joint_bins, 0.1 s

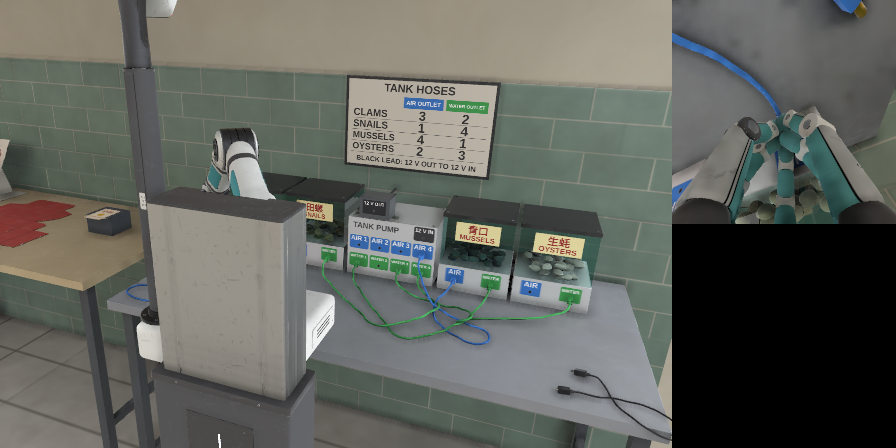R joints -42 54 70 -29 38 56, 662 450 54, 44 0 -90, 89 12 44, 3, tips 0 -16 148, 11 -17 147, 7 -4 137, -1 5 141, -5 -5 143. Torso joints 619. Base. Camera -838 -468 751, 88 32 -34, 35 -94 2

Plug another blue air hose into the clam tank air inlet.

128 128 128 127 127 129 0 128 128 128 128 128 128 128 128 128 128 128 128 128 128 128 128 128 128 128
